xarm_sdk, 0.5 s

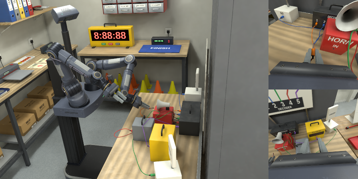R 503 -366 1151, 80 -14 -58, -17 -98 0, 32. L 573 0 884, 81 18 -55, 21 -98 -1, 13. Base. Camera 1005 -1769 1957, -26 86 -45, 97 25 -8
right.set_servo_cartesian([502.8, -365.9, 1150.6, -179.9, -54.7, -10.1])
right.set_gripper_position(250)
left.set_servo_cartesian([572.7, 0.0, 884.2, -179.4, -56.4, 11.4])
left.set_gripper_position(98)
base.move(0.0, 0.0, 0.0)

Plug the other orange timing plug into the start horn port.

right.set_servo_cartesian([502.8, -366.4, 1150.4, -179.9, -54.7, -10.1])
left.set_servo_cartesian([549.5, -79.9, 872.9, -178.9, -56.4, 0.5])
left.set_gripper_position(0)
base.move(0.1, 0.0, 0.0)
